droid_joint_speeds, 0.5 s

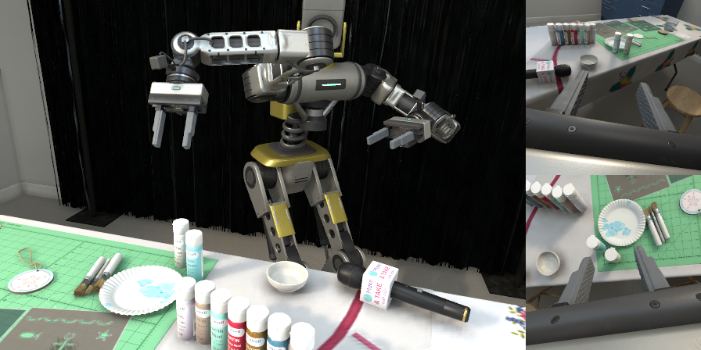R joints 112 -2 85 112 100 78 -76, 331 -580 269, 44 -34 -83, -63 -78 -2, 52. L joints 52 37 -57 115 -83 37 -36, 403 -56 231, 10 -97 -23, -99 -8 -9, 63. Torso joints 324. Camera 1096 -808 481, -81 47 -34, 49 87 3

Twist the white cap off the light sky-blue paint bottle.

[-0.44, 0.30, 0.27, -1.26, -0.56, 0.23, 1.12, 0.53, 0.05, -0.75, -0.29, -0.68, -0.66, -0.29, 0.37, 0.43, 0.000]
